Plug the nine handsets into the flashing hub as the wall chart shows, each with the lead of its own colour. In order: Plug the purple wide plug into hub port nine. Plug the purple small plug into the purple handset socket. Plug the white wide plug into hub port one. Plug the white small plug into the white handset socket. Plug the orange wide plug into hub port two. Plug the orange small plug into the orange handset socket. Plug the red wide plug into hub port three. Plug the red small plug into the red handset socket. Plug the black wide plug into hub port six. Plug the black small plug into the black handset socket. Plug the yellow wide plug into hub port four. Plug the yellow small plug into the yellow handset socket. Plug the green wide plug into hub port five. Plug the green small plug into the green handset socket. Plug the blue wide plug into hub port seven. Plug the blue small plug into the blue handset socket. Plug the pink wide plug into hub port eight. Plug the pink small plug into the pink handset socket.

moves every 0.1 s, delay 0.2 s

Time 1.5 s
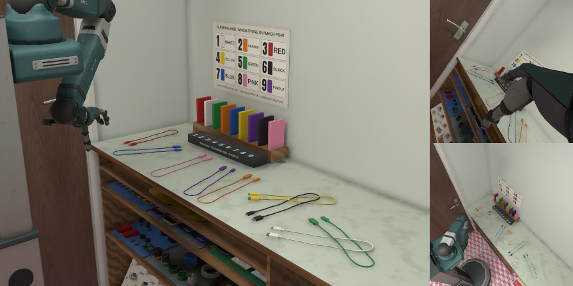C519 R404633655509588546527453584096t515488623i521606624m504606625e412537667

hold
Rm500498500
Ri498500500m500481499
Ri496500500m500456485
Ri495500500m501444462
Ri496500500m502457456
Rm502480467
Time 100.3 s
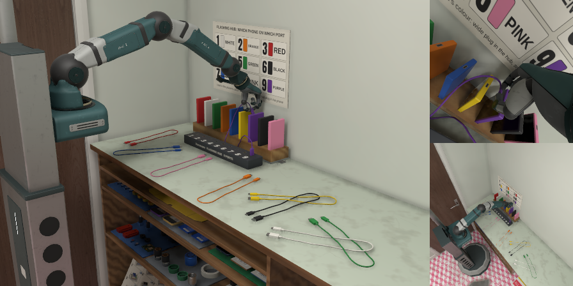C519 R537648772504600502580495560002t519534607i519557608m507545563e452554704

R504496494
R504495494
R504494494499500500500
R502492497
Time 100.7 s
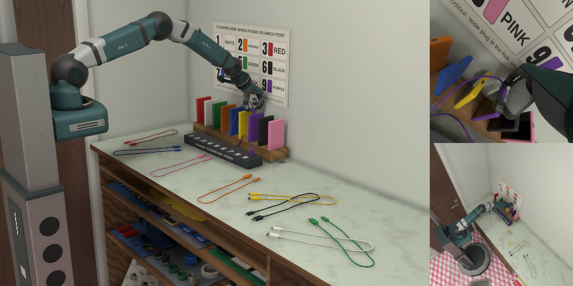C519 R539647770505600501580495560002t519534607i519557608m507545563e452553703

R500490500500500500500
R502493498
R505496493499500499500
R508500489
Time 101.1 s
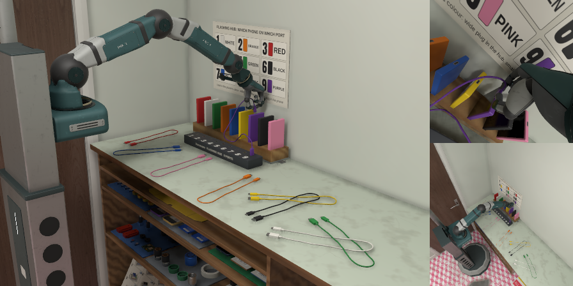C519 R540643768506600501580495560002t519534607i519557608m507545563e452551702

R509501489499500499500
R506501493
hold
hold
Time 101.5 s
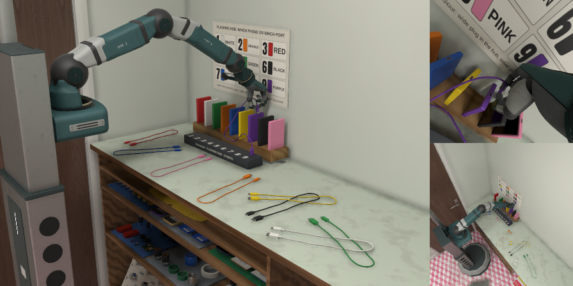C519 R543643765507600499580495560001t519535607i519557608m507545563e453551701

hold
hold
hold
Rt500513493i503488492
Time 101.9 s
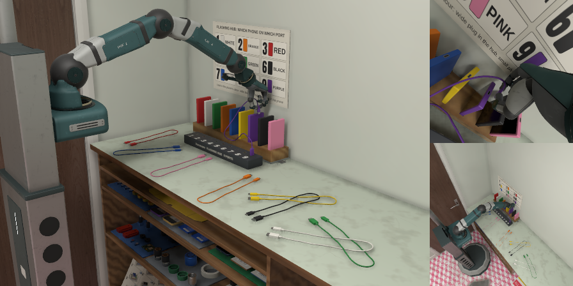C519 R543643764507600499580495560001t519535607i519557608m507545563e453552701

R498500502
R494499508501500501500
R491500511
R493501509501500501500
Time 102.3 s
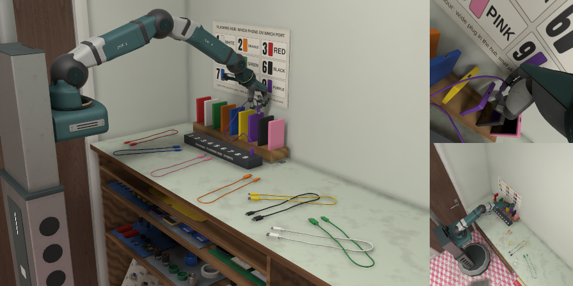C519 R543643764507600499580495560001t518535607i518557608m507545563e453551701

R496503505
R498504501
R500504499
R502503497
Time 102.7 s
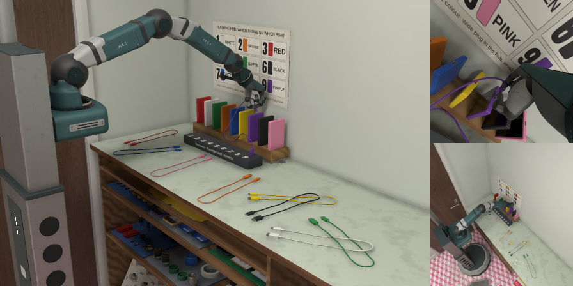C519 R540644768506600501580495560001t518535606i518557608m507545563e452552702

R503503496
R503504496499500500500
R502504496
hold
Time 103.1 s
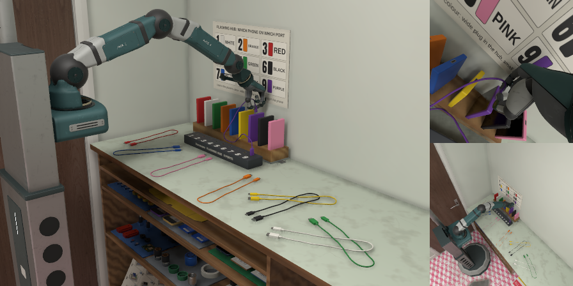C519 R541644767506600500580495560001t518535606i519557607m507545563e453552702

hold
hold
Rt500511495i502489493
R501504498t500510495
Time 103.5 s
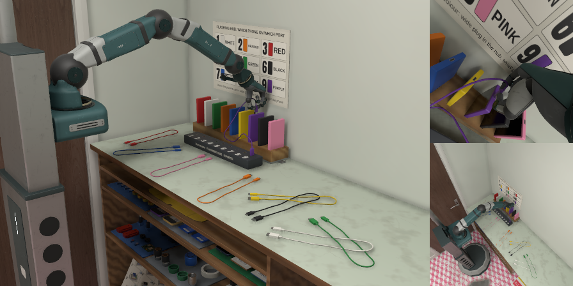C519 R541644766506600500580495560001t518535606i519557607m507545563e453552702

Rt500509496i502490494
R502504498i502491495
Rt500509496
Rt500508497i502492496
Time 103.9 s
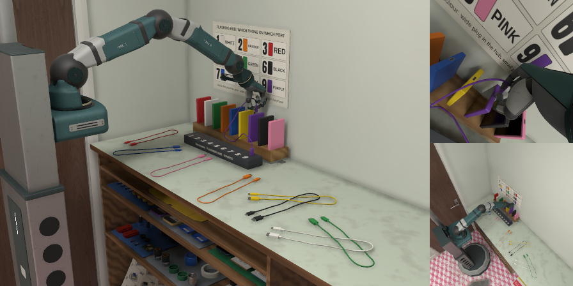C519 R541644766506600500580495560002t518534606i519557607m507545563e453552702

R500504499
R499504500
R499504501
R499505501
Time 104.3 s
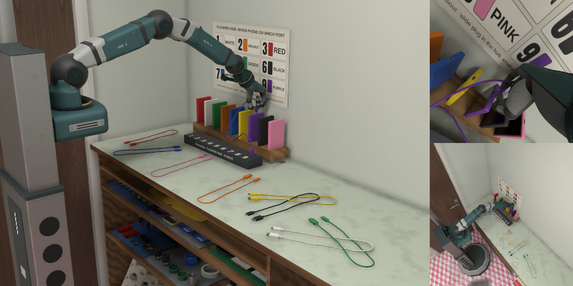C519 R542644766506600500580495560002t517534606i520557607m507545563e453552702

hold
hold
hold
R501506498501502501500t502512494i501489493
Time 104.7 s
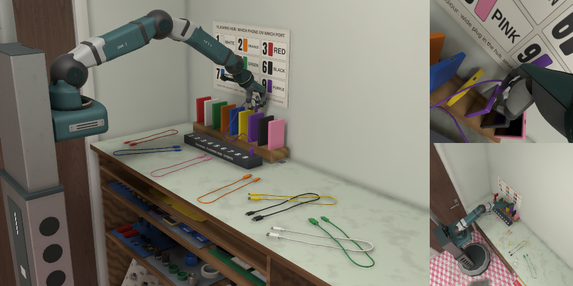C519 R541645766506600500580495560002t517534606i520557607m507545563e453552702

R502507497502504502500t503516492i502486491
R501508498502503502500
R500509499
R500508500t502516492
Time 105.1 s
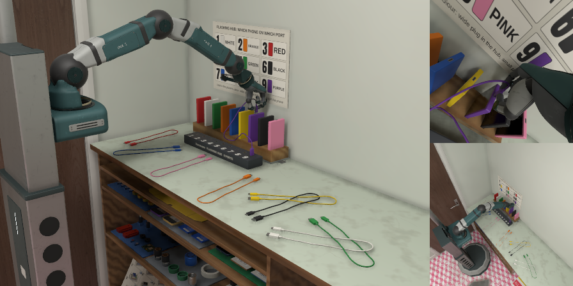C519 R541645766505600502581495558002t517534606i518557607m507545563e453552702

R499507500
R499507501500500501500
R499507501
R498507502
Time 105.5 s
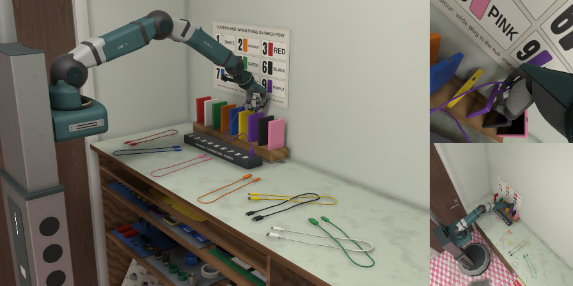C519 R541645766505600503582494557002t517534606i519557607m507545563e453553702

hold
R499509501
R499510501
R499510501
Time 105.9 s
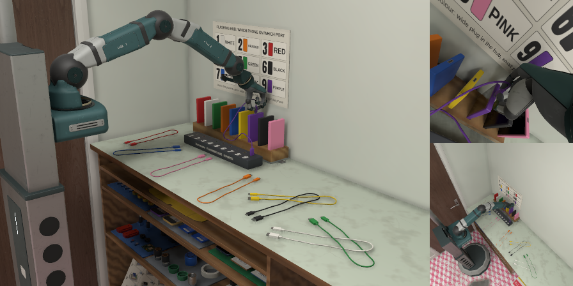C519 R541646767504600503582495557002t517535606i519557607m507545563e453553702

R499510501
hold
R499509501
R498509501
